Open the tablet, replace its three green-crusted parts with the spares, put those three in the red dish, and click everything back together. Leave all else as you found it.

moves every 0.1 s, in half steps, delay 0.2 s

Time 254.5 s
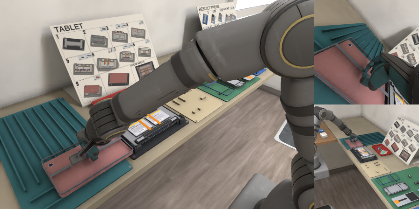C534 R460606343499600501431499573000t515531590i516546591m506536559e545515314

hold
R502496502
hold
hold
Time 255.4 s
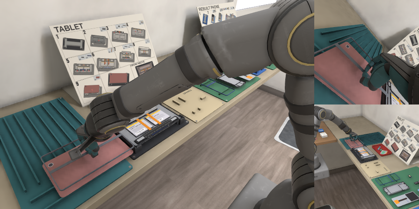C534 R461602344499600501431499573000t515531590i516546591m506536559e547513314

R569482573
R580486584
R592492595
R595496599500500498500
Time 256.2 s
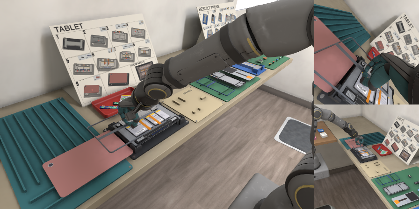C534 R485599369499600501431499573000t515531590i516546591m506536559e560509315

R551518555
R536520540
R521516523
hold
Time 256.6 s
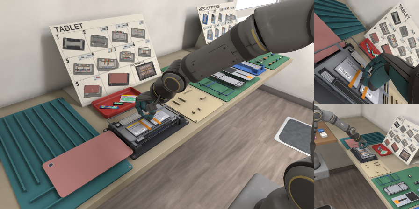C534 R496601379500600501431499573000t515531590i516546591m506536559e564509319

R504502504
hold
hold
hold
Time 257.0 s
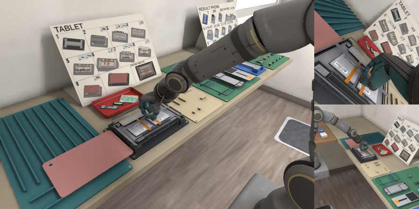C534 R498603381500600501431499573000t515531590i516546591m506536559e564510321

R500504500494498498500
R500508498488496495500
R500512500
R500514500
R500514500
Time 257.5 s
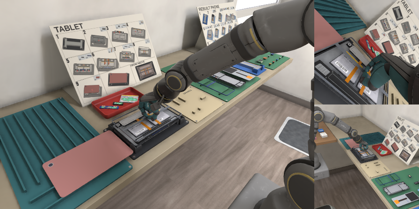C534 R498604381502600496430504572000t515531590i516546591m506536559e565511323

R500512500498500500500
hold
hold
hold
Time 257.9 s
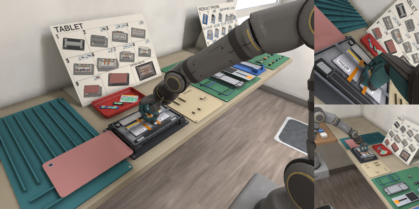C534 R498606381502600495430505571000t515531590i516546591m506536559e565511325

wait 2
Rt500502499m500500499
Rt500501500i500499500m500500499
Rt500499500i500501500m500500501
Rt500498500i500502500m500500501
Rt500497500i500503500
Rt500496500i500503500
Rt500494500i499507500
Rt500494500i499508500m500500501
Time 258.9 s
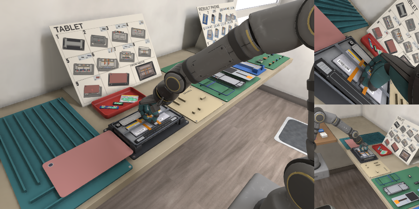C534 R498606381502600495430505571000t515530590i516547591m506536559e564511325

Rm500500502
Rt499498501
Ri499501501m500500502
hold
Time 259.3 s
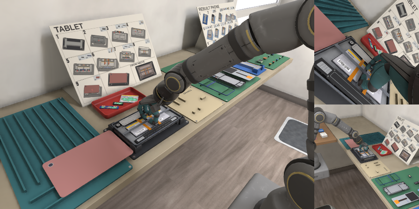C534 R498606381502600495430505571010t515524590i515555591m506536560e564511325

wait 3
R500496502
R500492502
R500488502
R500486500
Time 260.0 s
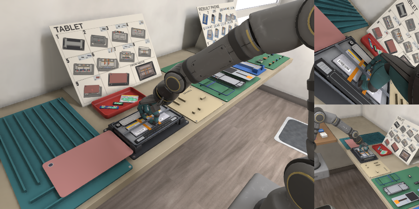C534 R498606381502600495430505571011t514523591i514556592m506536562e564511325

hold
hold
hold
hold
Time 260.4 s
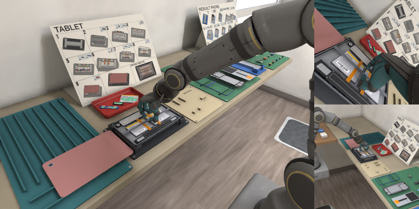C534 R498604381502600495430505571011t514523591i514556592m506536562e565511324

R506498494498500496500
R513498489494500492500
R517498485493500488500
R517500487491502488500
R510506490494500490500
R504512494496500494500
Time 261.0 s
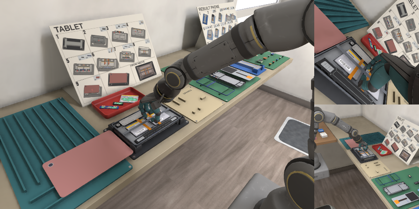C534 R499604379505600493430509571011t514523591i514556592m506536562e566510323

R502518498
R500518500
R502520500
R502524500
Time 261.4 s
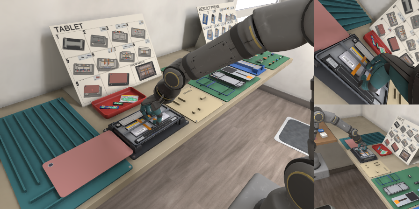C534 R501605378509599490431513571010t514523591i515555591m506536562e565511324

R502526498i499502502
R502528496i499504504
R504526496
R504522496i498506506
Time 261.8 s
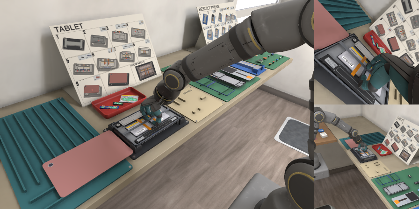C534 R500606379508599491431512571009t514523591i515553588m506536562e564511324

R504510494i498507507
R504496494i498508508
R504482496i498508508
R502472498i498507506
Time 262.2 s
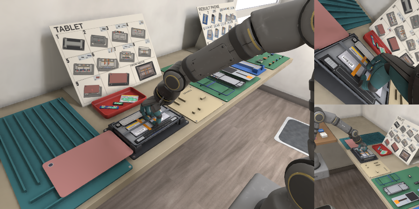C534 R500606378508599491431512571010t514523591i515554589m506536562e564511324

R500464502i499506504
R500460502i500500499
R500470500i501496497
R500482500i501495496
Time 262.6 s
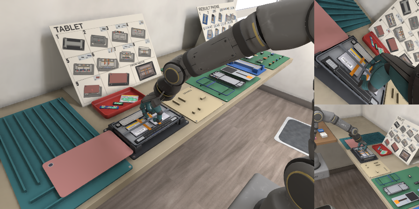C534 R501601378510599490431514571013t514523591i513561596m506536562e566510321

hold
hold
hold
hold
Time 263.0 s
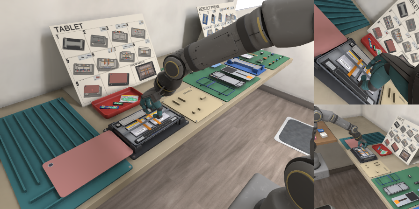C534 R501598378510599490431514571011t514523591i514556592m506536562e566509320

R502512500
R502522498
R500530498
R500530500
R500528500
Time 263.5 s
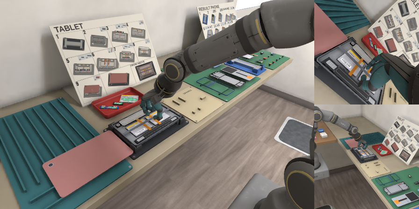C534 R501601378510599490431514571011t514523591i514556592m506536562e566510321

R500524500
R500522500
R500522500
R500522500
